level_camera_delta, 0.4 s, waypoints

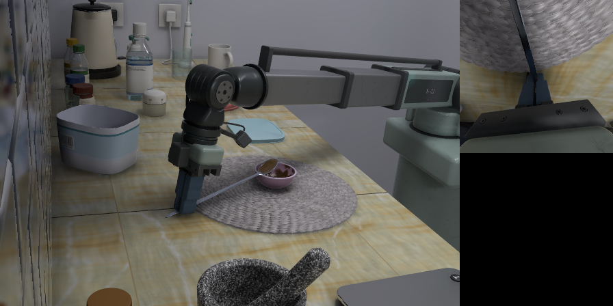R -50 472 917, -15 98 -12, 61 0 -79, 8. Camera 1397, 2 37 93, 100 -6 0

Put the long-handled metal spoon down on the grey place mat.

R500500500500500500520
